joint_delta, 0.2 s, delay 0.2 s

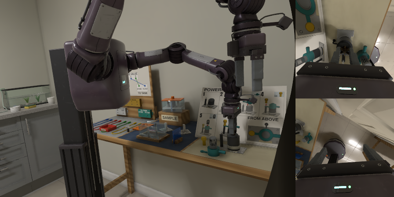R joints -41 146 44 84 -82 40 126, 535 -289 345, 0 0 -100, 0 -100 0, 110. L joints 98 6 -123 60 -65 22 113, 597 81 93, 0 1 -100, -54 -84 -1, 25. Torso joints 747. Base. Camera 342 -845 412, -13 98 -15, 99 12 -10

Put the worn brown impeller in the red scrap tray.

R502501500499498502499500 L590568514624471515453494 T498 B500500500
